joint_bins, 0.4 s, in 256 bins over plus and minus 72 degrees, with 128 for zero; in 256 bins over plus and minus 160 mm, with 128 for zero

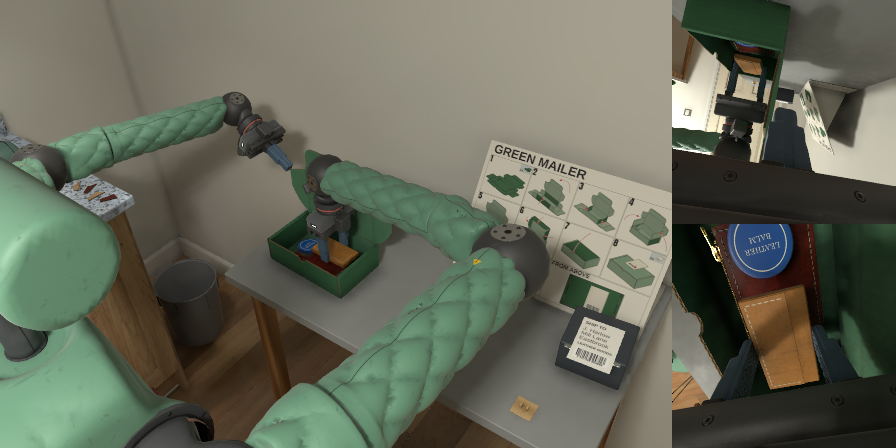R joints 88 9 -100 87 88 -80 -9, 759 184 64, 0 0 -100, 100 -6 0, 55. L joints 75 58 -80 73 145 -80 89, 861 408 162, -10 -88 -47, 99 -11 0, 0. Torso joints 688. Base. Camera -44 -540 1007, 58 52 -63, 62 -78 -7

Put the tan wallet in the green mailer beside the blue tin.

126 127 125 126 126 131 128 91 128 128 128 128 128 128 128 0 129 128 128 128
